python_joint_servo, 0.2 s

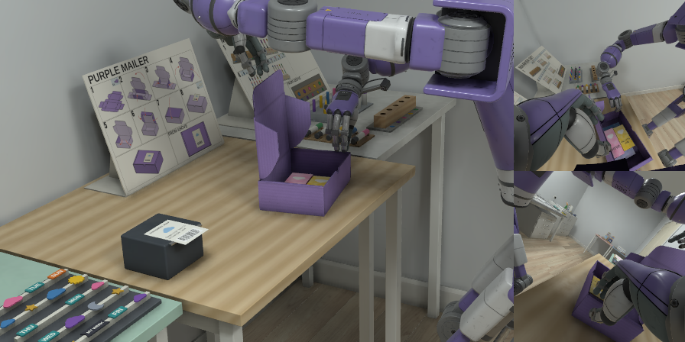R joints 67 70 -67 106 129 -49 -86, 380 -174 861, 1 34 -94, 2 94 34, 26, tips 15 26 124, 24 67 126, 6 67 125, -10 40 66. L joints 120 4 -84 34 126 -102 -45, 527 -6 1087, -46 16 -87, 7 99 15, 40, tips 15 -19 124, 23 -74 125, 6 -75 125, -10 -40 66. Torso joints 436. Base. Camera -146 1705 1548, 35 -87 -36, -93 -35 -5
right.servo_j([1.165, 1.227, -1.178, 1.858, 2.256, -0.851, -1.493])
right.gripper.move(0.026)
right.move_thumb(0.015, 0.026, 0.124)
right.move_index(0.024, 0.067, 0.126)
right.move_middle(0.006, 0.067, 0.125)
right.move_ring(-0.010, 0.040, 0.066)
left.servo_j([2.099, 0.070, -1.473, 0.599, 2.203, -1.788, -0.789])
left.gripper.move(0.040)
left.move_thumb(0.015, -0.019, 0.124)
left.move_index(0.023, -0.074, 0.125)
left.move_middle(0.006, -0.075, 0.125)
left.move_ring(-0.010, -0.040, 0.066)
torso.move(0.436)
base.move(0.000, 0.000, 0.000)

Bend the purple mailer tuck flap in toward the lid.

right.servo_j([1.144, 1.209, -1.179, 1.829, 2.258, -0.851, -1.521])
right.move_thumb(0.014, 0.026, 0.124)
left.servo_j([2.073, 0.104, -1.473, 0.674, 2.186, -1.747, -0.774])
left.move_ring(-0.009, -0.040, 0.066)
